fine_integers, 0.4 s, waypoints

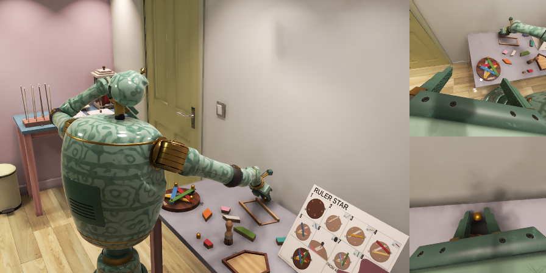R 694 -384 21, 56 -18 -81, -32 -95 -1, 30. L 403 208 435, 48 -46 -75, -73 -68 -6, 110. Base. Camera -950 -943 970, 82 46 -34, 50 -87 2
69450,-38358,2086,28608,-4699,9353,2962,40345,20766,43489,24966,-11234,9824,11000,0,0,0

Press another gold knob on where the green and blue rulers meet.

69125,-38218,2343,28608,-4694,9353,0,40319,20760,43495,24967,-11234,9824,11000,0,1,2
